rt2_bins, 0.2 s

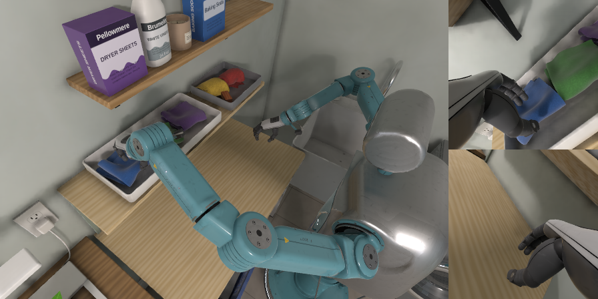R 509 -189 964, 14 7 -99, 87 46 15, 42, tips 15 18 124, 21 75 125, 4 76 125. L 677 364 1234, 15 0 -99, -99 0 -15, 42, tips 15 -18 124, 21 -75 125, 4 -75 125. Base. Camera 229 590 1787, 36 -56 -75, -82 -57 3

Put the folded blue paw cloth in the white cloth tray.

0 128 128 128 128 128 128 142 128 128 128 128 128 128 128 128 128 127 128 130 128 128 128 142 128 128 128 128 128 128 128 128 128 128 128 128
